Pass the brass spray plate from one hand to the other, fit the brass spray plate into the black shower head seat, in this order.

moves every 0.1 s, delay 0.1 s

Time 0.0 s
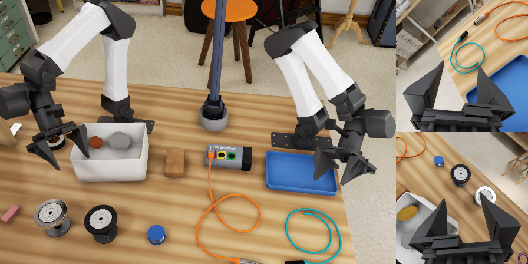C545 R425664382536573441430479432075 L586677383465549420448561560075

hold
R502501502501498501500
R506502506502496503500
R511504512505492505500
R516506518507488508500
R519506523508485510500
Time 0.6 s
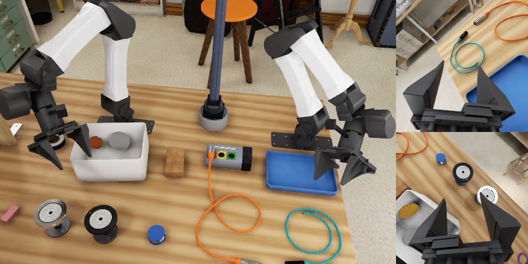C545 R426665384536575444434479428075 L586677383465549420448561560075

R519506527509483511500
R518505531509481511500
R517504533509481510500
R516504534509480509500
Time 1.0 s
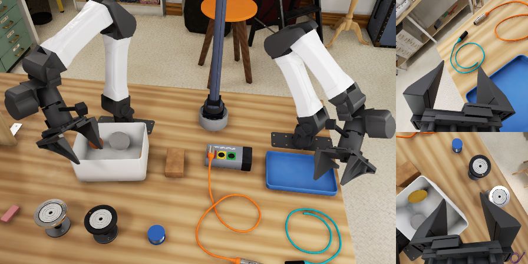C545 R432667391536583457448480417075 L586677383465549420448561560075

R516506534509480508500
R516509533509480507500
R516513533509480507500
R517522533510480505500
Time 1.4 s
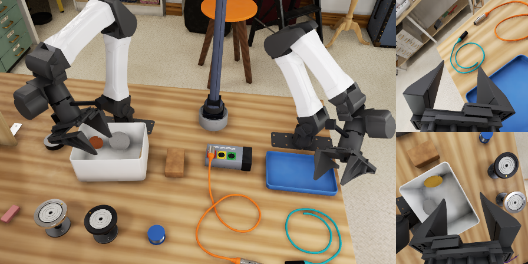C545 R438670404535591478473487404075 L586677383465549420448561560075

R518534534510481504500
R517537531509484502500
R513532524507487502500
R508520515504492501500
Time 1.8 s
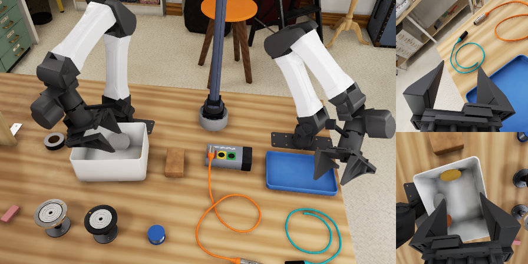C545 R444679415534594496495497400075 L586677383465549420448561560075

R504511507
hold
hold
R500501502
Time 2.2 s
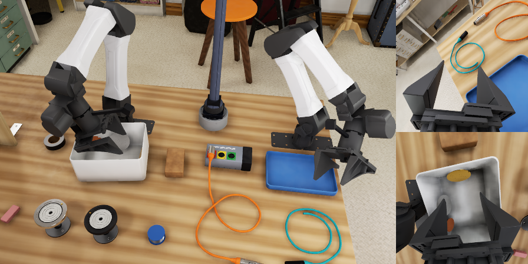C545 R446684419533594501502501400075 L586677383465549420448561560075

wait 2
R504505501
R509509501501499500500
R516515502
R521520502501501500500
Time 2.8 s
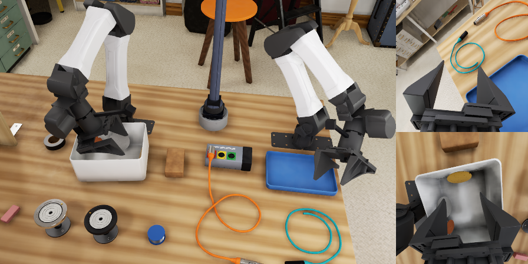C545 R448686419533594502502501400075 L586677383465549420448561560075

R523523502
R522523502
R519521502
R515519503501500499500
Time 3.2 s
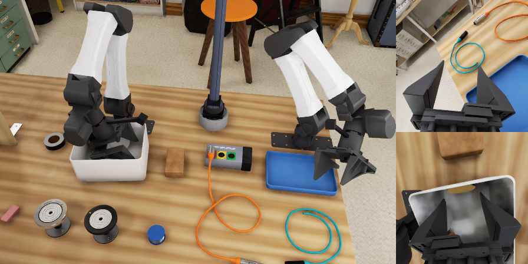C545 R455693419533594502501502400075 L586677383465549420448561560075

R511515503
R508511502
hold
hold
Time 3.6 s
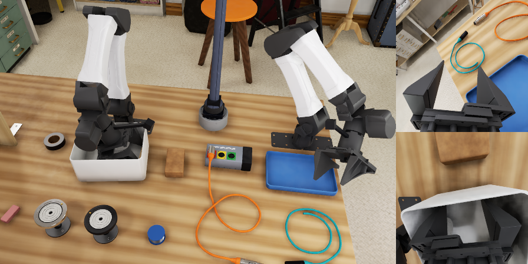C545 R459698420534594503502502400075 L586677383465549420448561560075

hold
R501501501501500500495
hold
R501501501500500500495
hold
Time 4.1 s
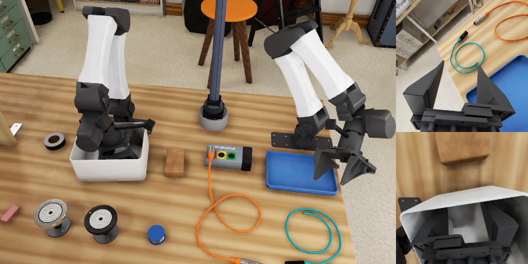C545 R459698420534594503502503400070 L586677383465549420448561560075

R501501501500500500495
hold
R501501501500500500495
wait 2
R499496501 L492497500498502499500
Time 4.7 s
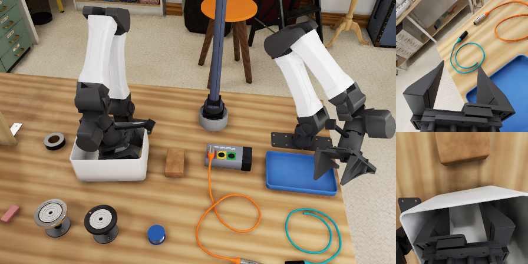C545 R459698420534594503501502400064 L586677383465549420448561560075

R497490500 L483494500495504497500
R494478498499499499500 L469490500491506494500
R491466495497499499500 L457488500488509492500
R489454492495498497500 L449486499486510491500
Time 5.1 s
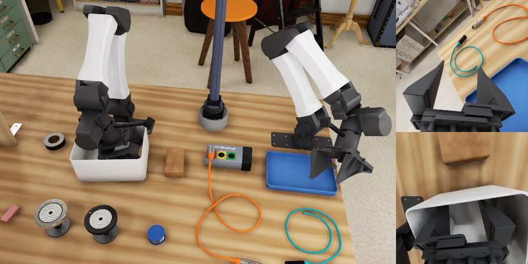C545 R458696420534594504502503400064 L580675383463545419452566558075

R490445490493497496500 L446485499485511491500
R494440486492496493500 L444483500484511492500
R501440480490496492500 L444483502484511492500
R512447471490497489500 L443483503485511492500
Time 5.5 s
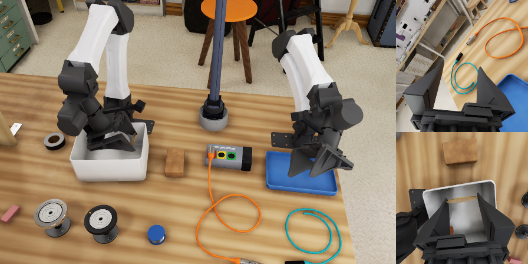C545 R455679417537593498505496400064 L562670382457535417467579551075

R523458463490498488500 L444484503485512492500
R533470457491499486500 L444484503485512492500
R541479455492499486500 L445482503484512491500
R545486455492500486500 L444480503484512490500
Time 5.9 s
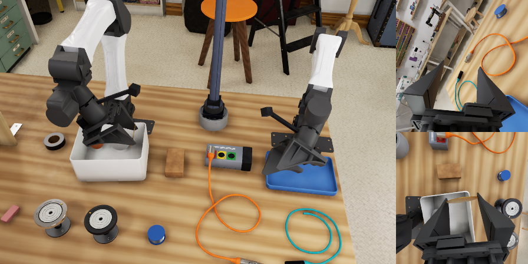C545 R461664406549586489507484402064 L544665382449525418480590540075

R547490455492500486500 L444482503484512490500
R548492455493501486500 L444485502485512489500
R549492454493501486500 L444486502485512489500
R550493455493500486500 L444485502485511489500
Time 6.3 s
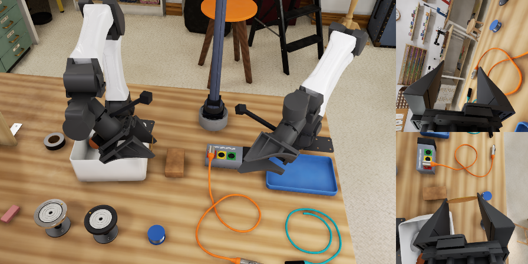C545 R476661390562576482503475403064 L525658383441516421494597524075

R548493458493500486500 L447486502485511490500
R539494465494500488500 L457489502488508492500
R529495474496500491500 L468493501491506494500
R517496485 L481496500
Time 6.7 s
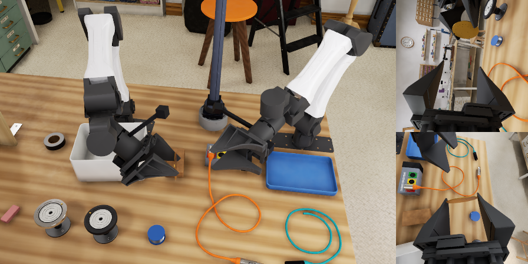C545 R490660377571566476498468405064 L509654383433511426506599509075

hold
R504497497
hold
hold
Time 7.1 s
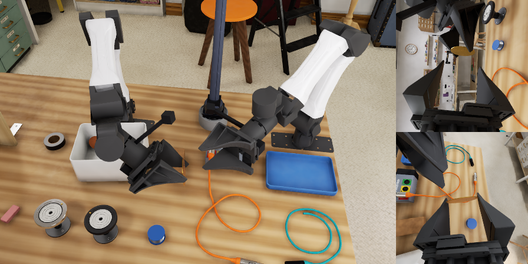C545 R495659372574562474496466406064 L503653383431510428511599503075

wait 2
L496499495499499500500
L493499489499498501500
L488501483500497503500
L484502479500496505500
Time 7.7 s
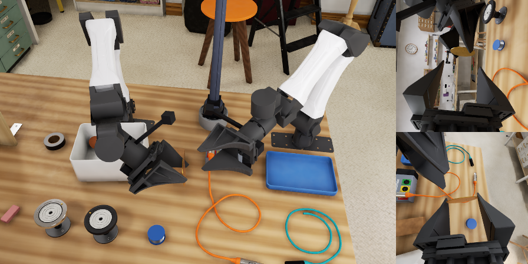C545 R495659372574562474496466406064 L502653382432510427511599503075

L482502480
L482501485500497503500
L486499490
L489499495
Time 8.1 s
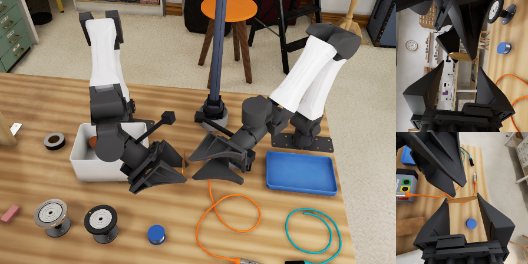C545 R495659372574562474496466406064 L497654376434507425506600504075

L493499498
L496499499500500501500
hold
hold
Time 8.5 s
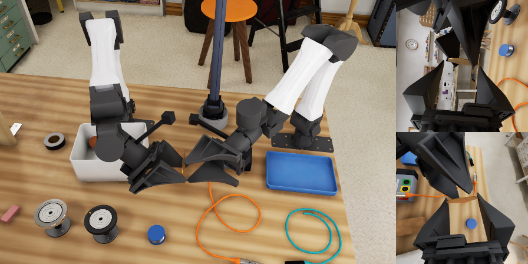C545 R495659372574562474496466406064 L494654375435507425506600504075

L498498500
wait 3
L497498500
L496499500
L495499500
L495499500
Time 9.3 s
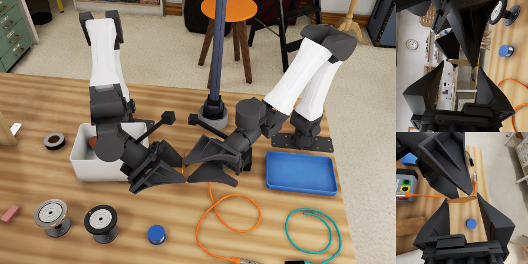C545 R495659372574562474496466406064 L493654375434506425506600504075

L496498499500499502500
L497498499
hold
L499498500500500501500
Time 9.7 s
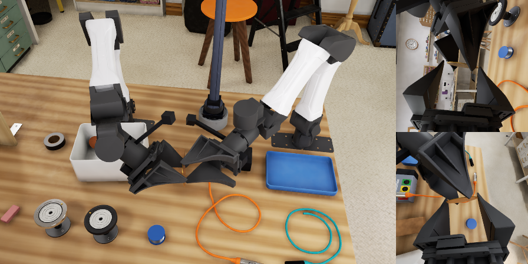C545 R495659372574562474496466406064 L492655375435506424505600504075

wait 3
L499498500500500501495
hold
hold
L499498500500500500495
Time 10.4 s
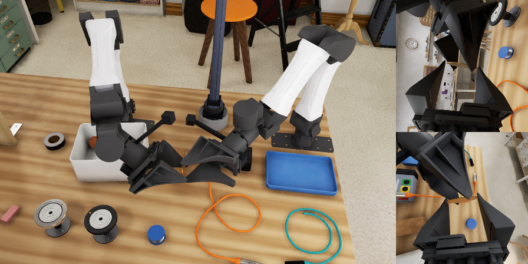C545 R495659372574562474496466406064 L492655375435506424505600504070

hold
L499498500500500501495
hold
L499497500500500501495
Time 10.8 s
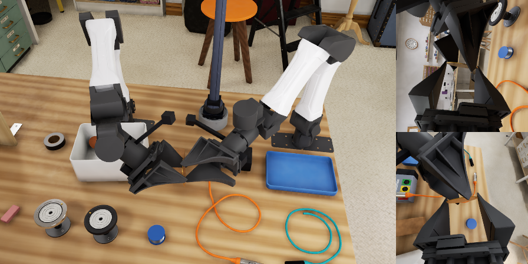C545 R495659372574562474496466406064 L492655375435506424505600504064

hold
hold
R502497499499499499511
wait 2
R503498500
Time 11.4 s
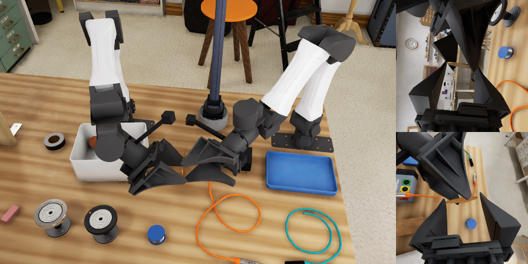C545 R495659372574562474496466406075 L492655375435506424505600504064

R501498500
R494499500
R486500499500500499500 L498498500499500500500
R470502495500504499500 L496499499498501498500
R455504490500508499500 L492501497496503496500
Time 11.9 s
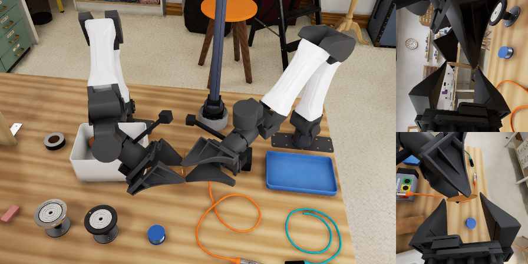C545 R492659372575561474496465406075 L492655375435506424505600504064

R444505487500512499500 L485502496492505492500
R439505485500514499500 L478505495489507488500
R437503484500515499500 L475505493487508486500
R436501484500516499500 L473506492486509485500
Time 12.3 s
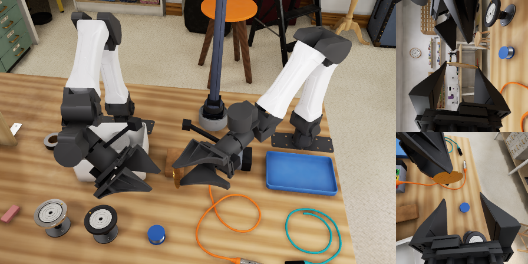C545 R474661367571561463482465408075 L487657373431507428516598494064

R436502485500516499500 L473507492486509484500
R436503483500517499500 L473508491486509484500
R436502482500517498500 L473508491486509484500
R437502482500517498500 L473508492486509484500
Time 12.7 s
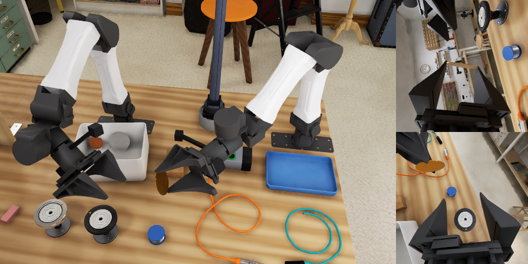C545 R452662361563560450464465413075 L478660371425510434533591476064

R437501482500516499500 L474508490486509484500
R436502482499516499500 L473508490486509484500
R435502481499517499500 L473508492486509484500
R435503482500517498500 L473508493486509484500
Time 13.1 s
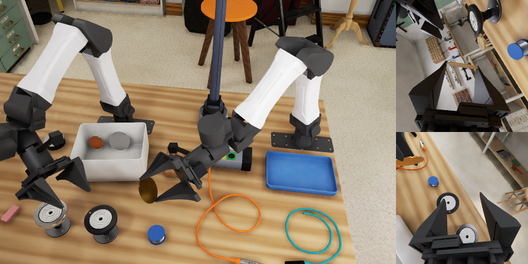C545 R431662355552559439448466422075 L470663368421515440546578458064

R435503481500517498500 L473508493486510484500
R437504481500516499500 L473509493487510484500
R448504484500513500500 L473509492487510484500
R463503489500510500500 L474509493486509484500
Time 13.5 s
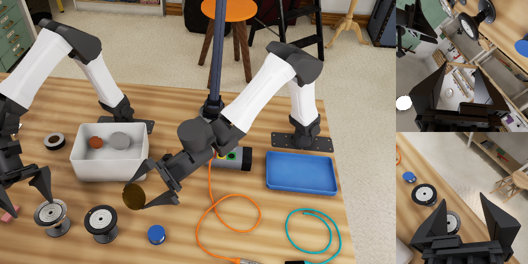C545 R409664348541558430433467433075 L461666365418522446554560442064

R478501494 L474508493486509484500
L474508493486510484500
L473508493486510484500
L473508493486510485500
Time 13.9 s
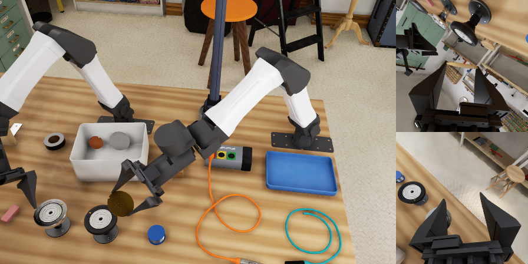C545 R403664347537558428430467437075 L453670362418529451557539428064

L472508493486509485500
L472509492487509484500
L473509492487509484500
L475508493487509485500
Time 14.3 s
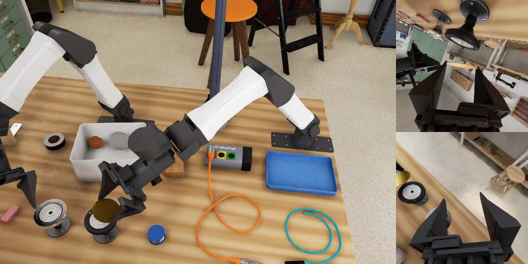C545 R403664347537558428430467437075 L443673360419537454554516417064

L480507495489507487500
L485506497492505491500
L492504498495503495500
L496502499
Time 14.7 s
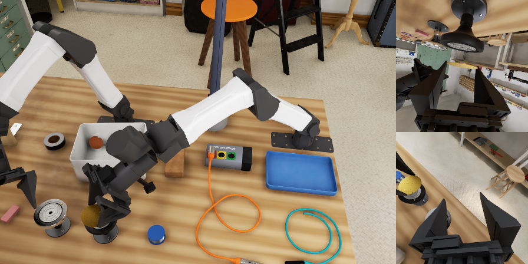C545 R403664347537558428430467437075 L437675358421543456548499412064

L498501501499501499500
hold
L498500500
hold
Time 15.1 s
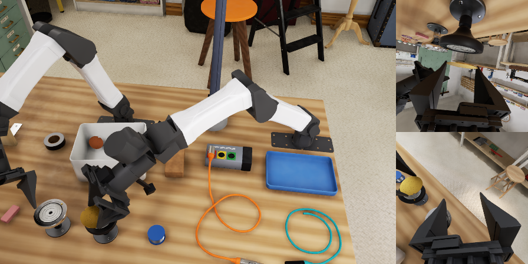C545 R403664347537558428430467437075 L437676358421544457547498412064

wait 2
L499501502
L499504503
L500508505500501501500
L502510506
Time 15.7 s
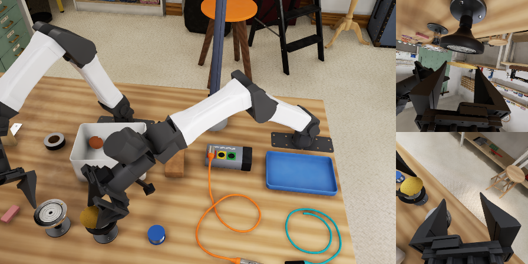C545 R403664347537558428430467437075 L437676358421544457547497412064

L502506506500501501500
L501500505500501502500
hold
L499494503
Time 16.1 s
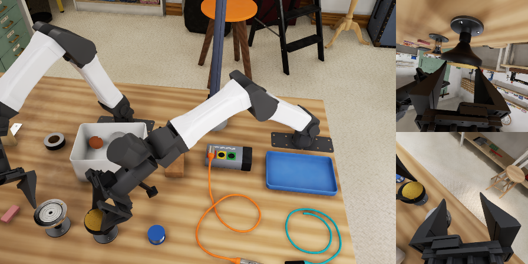C545 R403664347537558428430467437075 L438681360421545458546498411064

hold
hold
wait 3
L498493503499501502500
L498493503499501503500
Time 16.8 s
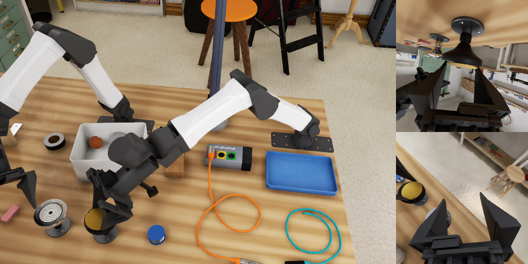C545 R403664347537558428430467437075 L438681360421545458546498411064

L499496504
L499499505
L501501505
L502503504
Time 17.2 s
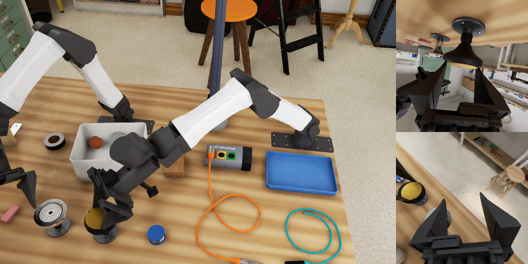C545 R403664347537558428430467437075 L438681361420543458546498411064

L503506505
L503507506501501499500
L504508505
L504508505
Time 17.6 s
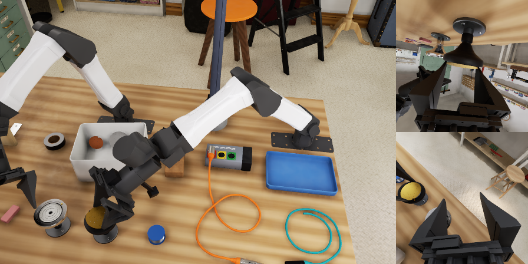C545 R403664347537558428430467437075 L438681361419541457546498411064

hold
hold
hold
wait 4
L503508504502501497510
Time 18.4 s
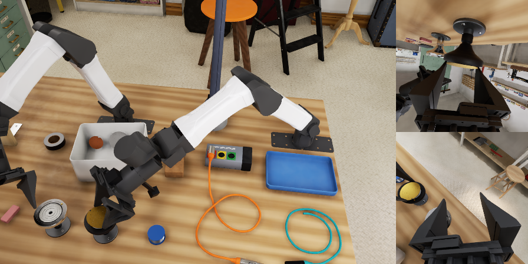C545 R403664347537558428430466437075 L439681361419541457546498411064

L503508504502501497507
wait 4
L503502503501500498500
L503496502
L506484502501500499500
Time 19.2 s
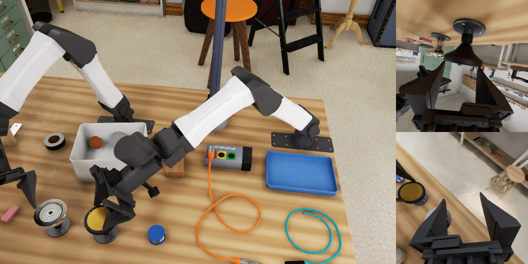C545 R403664347537558428430466437075 L439681361419541458546498411071

L509471505500500500500
L516459510499500502500
L523454513
L524462514
